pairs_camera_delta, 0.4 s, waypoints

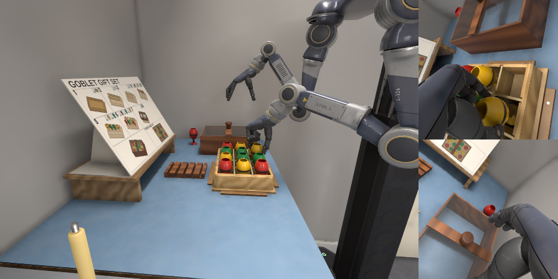R 150 -195 973, 1 95 31, -100 -2 9, 96, tips 15 -12 123, 21 106 124, 4 106 125, -13 107 122, -28 104 102. L 181 35 781, -11 98 19, 63 22 -74, 27, tips 15 -16 124, 15 -72 125, 7 -45 63, -10 -43 56, -22 -42 51. Base. Camera 364, -1 -95 -30

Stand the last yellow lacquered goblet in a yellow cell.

R: position x=+0 y=+0 z=+0 thumb thumb_x=+0 thumb_y=+0 thumb_z=+0 | L: position x=+0 y=+16 z=+5 rotation rx=+0.1 ry=-0.6 rz=+0.3 grip=-15 thumb thumb_x=+1 thumb_y=-6 thumb_z=-1 index index_x=+1 index_y=+6 index_z=-1 middle middle_x=+0 middle_y=+1 middle_z=+2 ring ring_x=+0 ring_y=+1 ring_z=+3 little little_x=+1 little_y=+1 little_z=+2 | base forward=+0 left=+0 turn_left=+0.0
